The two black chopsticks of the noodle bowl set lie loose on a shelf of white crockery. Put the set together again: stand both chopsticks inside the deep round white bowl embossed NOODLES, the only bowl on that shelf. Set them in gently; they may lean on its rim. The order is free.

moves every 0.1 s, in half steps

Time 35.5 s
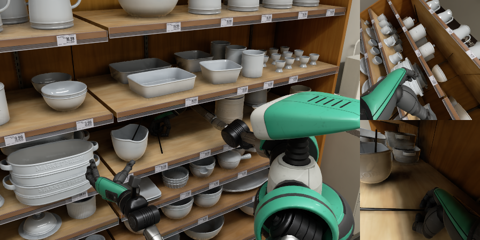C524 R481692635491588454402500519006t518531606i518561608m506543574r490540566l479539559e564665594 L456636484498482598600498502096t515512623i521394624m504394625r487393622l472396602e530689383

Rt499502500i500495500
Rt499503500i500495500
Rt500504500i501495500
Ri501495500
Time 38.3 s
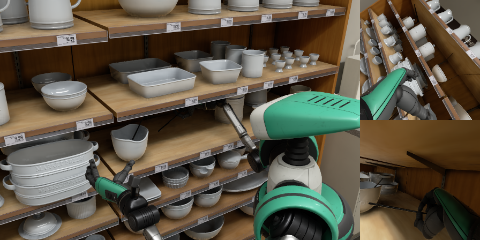C524 R502665641430567474430445546000t518536606i520551608m506544566r490542559l478541553e593695588 L456636484498482598600498502096t515512623i521394624m504394625r487393622l472396602e530689383

R555466490510524531500
R549468484512524529500
R538468475514524529500
R525470466517522526500
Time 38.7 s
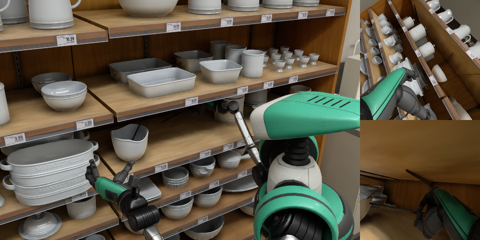C524 R512657639415552493453428550000t518536606i520551608m506544565r490542558l479541553e596706577 L456636484498482598600498502096t515512623i521394624m504394625r487393622l472396602e530689383

R508476461517516520500
R492482464513512512500
R490490478507506507500t500504498
R494496492t500503499i500497499m500500501
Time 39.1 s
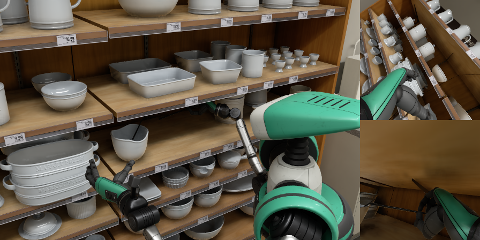C524 R512653632410542506465419547000t518536606i520551608m506544565r490542558l479541553e595711568 L456636484498482598600498502096t515512623i521394624m504394625r487393622l472396602e530689383

Rm500500502r500499501l500500501
Ri500497498r500499502l500500502
R499500499m500500502
R487496488503502500500
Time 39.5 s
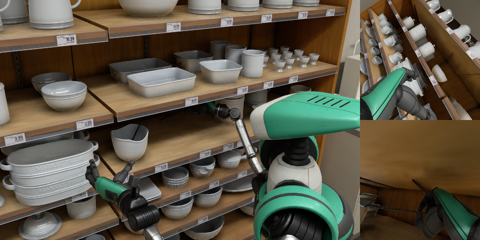C524 R512653632409542506465419547000t518536607i519551609m506544567r490541560l479541554e595711568 L456636484498482598600498502096t515512623i521394624m504394625r487393622l472396602e530689383

R470494476504504501500
R452492460507508501500
R439490448510512501500e461512468
R431492442513512498500e455512463
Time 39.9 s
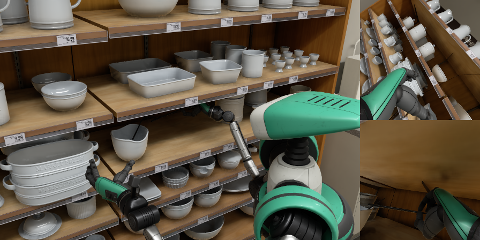C524 R503651625410541513468416544000t518536607i519551608m506544567r490541560l478541554e590713564 L456636484498482598600498502096t515512623i521394624m504394625r487393622l472396602e530690383

R431492439514510496500
R434494436519506493500
R438496437523502489500
R443498444526500483500
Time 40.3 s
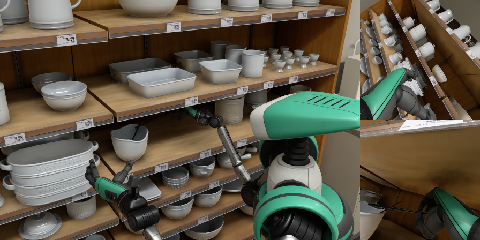C524 R489650613413543523466412534000t518536607i519551608m506544567r490541560l478541554e583714559 L456636484498482598600498502096t515512623i521394624m504394625r487393622l472396602e530689383

R449498452529500480500
R457498462530498478500
R463502467528498477500
R467504471528498477500
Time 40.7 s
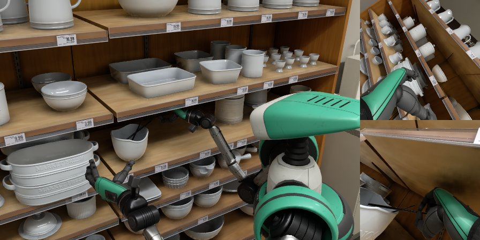C524 R480651604420550532453413516000t518536607i519551608m506544567r490541560l478541554e579712563 L456636484498482598600498502096t515512623i521394624m504394625r487393622l472396602e530689383

R470504473528496477500
R473506473527494479500
R476508476526494480500
R476512479526494480500
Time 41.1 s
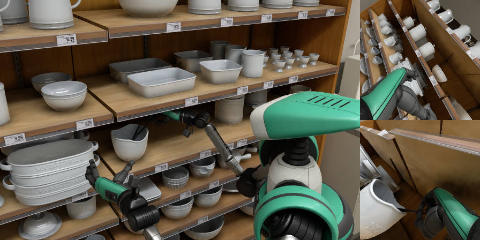C524 R474652599427555541439421498000t518536607i519551608m506544567r490541560l478541554e579708569 L456636484498482598600498502096t515512623i521394624m504394625r487393622l472396602e530689383

R479512481523494480500e494484522
R484510485519496485500
R491508489512498489500
R495504493507498495500
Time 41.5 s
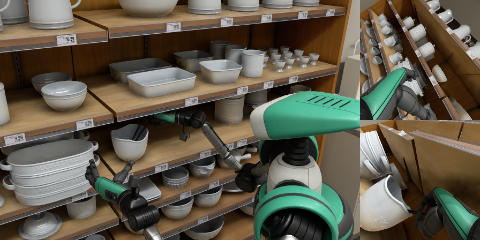C524 R471655596432557547431429486000t518536607i519551608m506544567r490541560l478541554e578705573 L456636484498482598600498502096t515512623i521394624m504394625r487393622l472396602e530689383

hold
hold
hold
Rt500501499i500499499
Rt499500500i500499500
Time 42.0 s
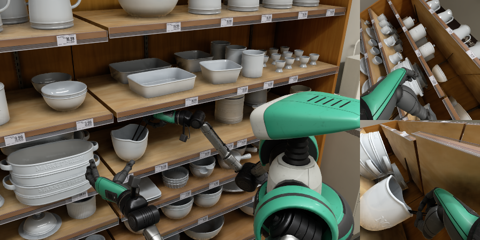C524 R471655596432557547431430484000t518536607i519551608m506544567r490541560l478541554e578705573 L456636484498482598600498502096t515512623i521394624m504394625r487393622l472396602e530689383

Rt500499500i500501500
Rt500498500i500502500
Rt501497500i500503500
Rt500492502i498510500m500500502r500500502l500500502
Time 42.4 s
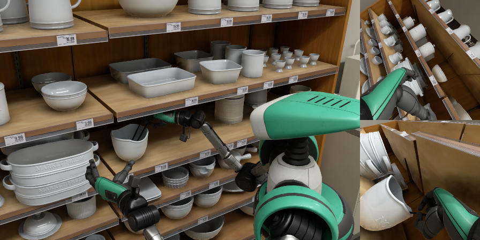C524 R471655596432557547431430484000t518535606i519553608m506544567r490541560l478541554e578705573 L456636484498482598600498502096t515512623i521394624m504394625r487393622l472396602e530689383

Rt499489501i498515499m500501503
Rt499485500i498518499m500501504
Rt498484504i498518500m500500502r500500502l500500502
Rt497487505i498514503m500499504
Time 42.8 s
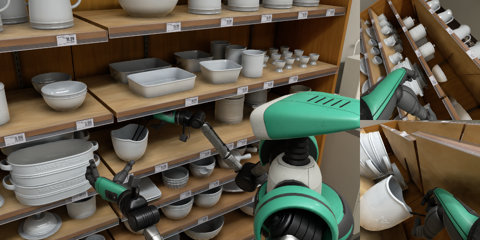C524 R471655596432557547431430484024t517519608i517572608m506545571r490541562l478541557e578705573 L456636484498482598600498502096t515512623i521394624m504394625r487393622l472396602e530689383

Rt499493503r500500502
Rt499498499r500500502
Rl500499501
hold
R501498499t500500499r500499501
hold
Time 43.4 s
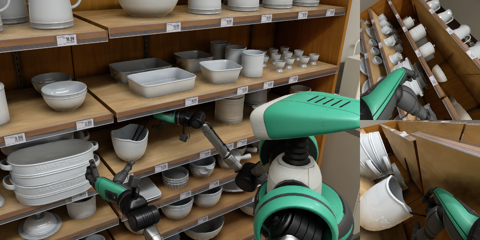C524 R471655596432557547431430484034t515513609i515580611m506544574r490541565l478540559e578705573 L456636484498482598600498502096t515512623i521394624m504394625r487393622l472396602e530689383

Rr500499501l501500501
R501500499l501499501
R501500496
R505498491499500501500
R513498485499498504500
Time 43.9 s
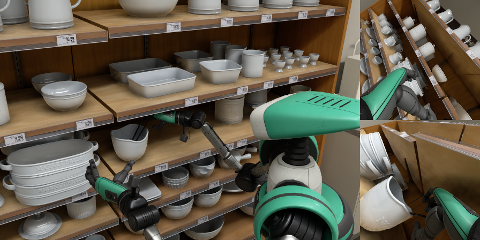C524 R471655595432557547431429485034t515513609i515580611m506544574r490540566l479539560e578705572 L456636484498482598600498502096t515512623i521394624m504394625r487393622l472396602e530689383

R526502477499496507500
R544512480496496507500
R568518493490494502500
R584524505487492497500
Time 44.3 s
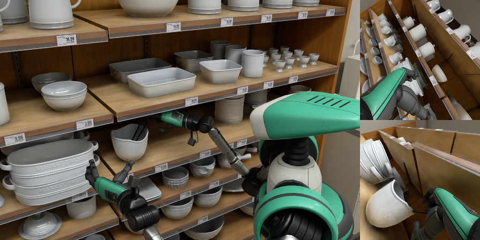C524 R480657591428555542434426485034t515513609i515580611m506544574r490540566l479539560e587709570 L456637484498482598600498502096t515512623i521394624m504394625r487393622l472396602e530689383

R590526510487490494500
R590526513485490492500
R589526515487490491500
R580522512490492491500e566504483
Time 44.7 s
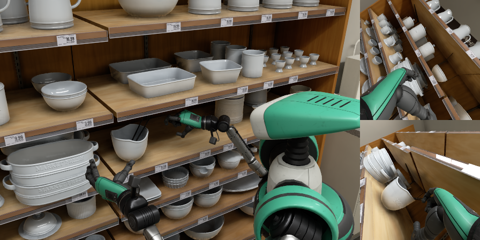C524 R498662593428562532432428487034t515513609i515580611m506544574r490540566l479539560e605711569 L456636484498482598600498502096t515512623i521394624m504394625r487393622l472396602e530689383

R563518510493494493500
R540510506496496496500
R519506503497498497500
hold
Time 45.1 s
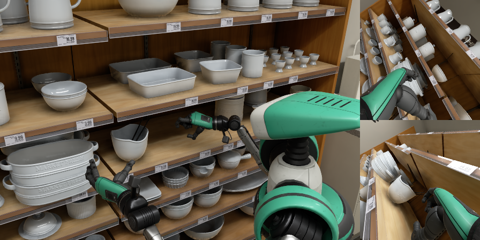C524 R508665594429565527430430488034t515513609i515580611m506544574r490540566l479539560e612711566 L456636484498482598600498502096t515512623i521394624m504394625r487393622l472396602e530689383

R499500501
hold
R500498500
hold
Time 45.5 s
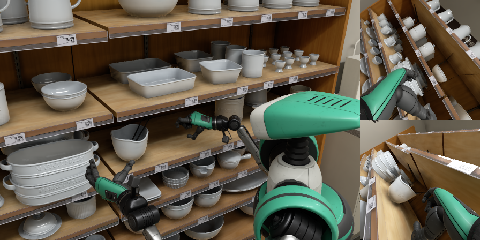C524 R507665595430566527430430488034t515513609i515580611m506544574r490540566l479539560e611711566 L456636484498482598600498502096t515512623i521394624m504394625r487393622l472396602e530689383

hold
hold
hold
hold
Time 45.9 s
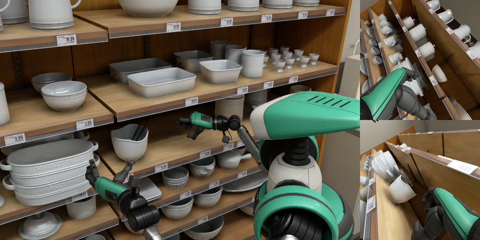C524 R507665595430566527430430488034t515513609i515580611m506544574r490540566l479539560e611711566 L456636484498482598600498502096t515512623i521394624m504394625r487393622l472396602e530689383

hold
hold
hold
hold
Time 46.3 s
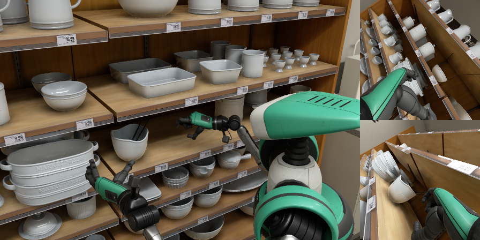C524 R507665595430566527430430488034t515513609i515580611m506544574r490540566l479539560e611711566 L456636484498482598600498502096t515512623i521394624m504394625r487393622l472396602e530689383

done
